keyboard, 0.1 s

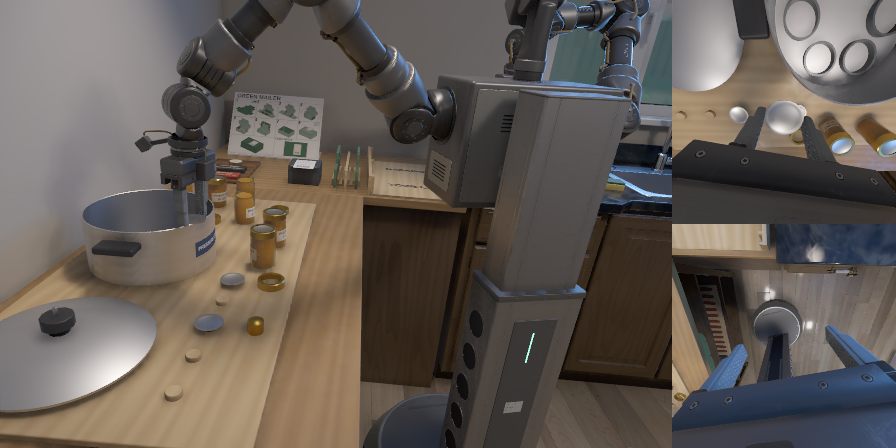R 530 173 1373, 0 100 0, 98 0 19, 110. L -260 329 819, 0 100 0, 31 0 95, 51. Base. Camera 508, 2 37 93, 100 -7 0

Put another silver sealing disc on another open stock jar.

L> a1 w29 x11
